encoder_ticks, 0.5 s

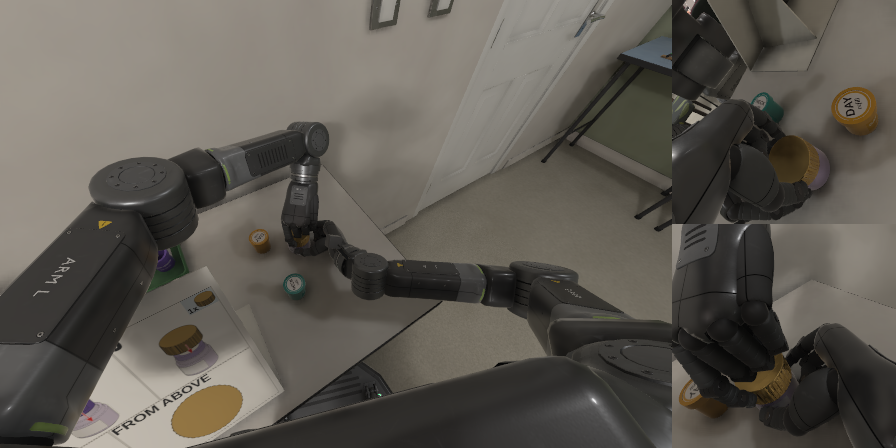R joints 35 38 -75 117 -19 -53 141, 442 -12 27, 35 77 -53, 91 -41 1, 34, tips 17 11 125, 14 75 125, 6 45 63, -10 43 56, -22 42 51. L joints 85 -5 -100 48 111 -110 -146, 442 1 61, -2 1 -100, 93 -36 -2, 34, tips 17 -12 124, 15 -78 125, 6 -45 62, -10 -43 56, -22 -42 50. Torso joints 285. Base. Camera 89 -17 566, 58 -13 -81, -21 -98 1
2451,2484,1191,3377,1830,1449,3652,34,17,11,125,14,75,125,6,45,63,-10,43,56,-22,42,51,3016,1990,907,2595,3314,795,387,34,17,-12,124,15,-78,125,6,-45,62,-10,-43,56,-22,-42,50,285,0,0,2048

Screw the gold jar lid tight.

2460,2496,1188,3374,1845,1483,3646,19,13,41,119,19,48,118,6,45,63,-10,43,56,-22,42,51,3017,1990,908,2597,3314,796,392,39,18,-10,124,16,-82,125,6,-44,63,-11,-43,56,-22,-42,50,285,0,0,2048
